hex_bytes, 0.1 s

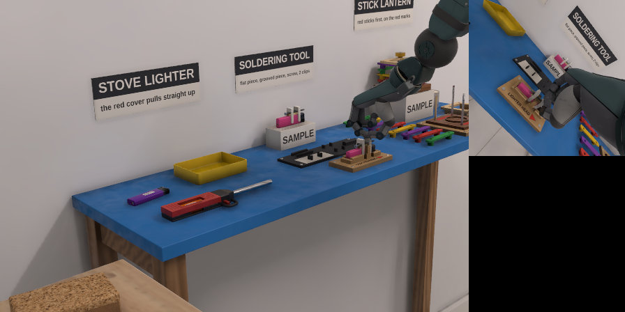R 261 349 1226, -5 100 8, -73 -9 68, 0, tips 17 40 103, 20 50 105, 7 43 67. Base. Camera 391, -1 29 96, 100 4 0

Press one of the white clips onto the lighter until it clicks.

800800800800800800FFF8008008008008008008008007F3800800800
